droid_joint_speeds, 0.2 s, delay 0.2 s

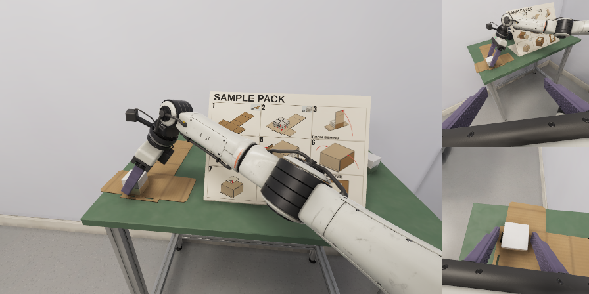R joints 79 1 -55 38 -108 71 -31, 695 34 35, 29 50 -82, 86 -50 0, 72. L joints 3 63 44 134 -64 84 -5, 352 244 222, 49 -70 -52, -79 -61 6, 128. Torso joints 220. Base. Head -20 29. Camera 155 -31 416, 82 -30 -49, -35 -94 0

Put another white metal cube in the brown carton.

[0.18, 0.06, 0.00, 0.15, 0.04, 0.23, 0.17, 0.42, 0.00, 0.00, 0.00, 0.00, 0.00, 0.00, 0.00, 0.00, 0.000, 0.000, 0.000, 0.00, 0.00, 0.00]
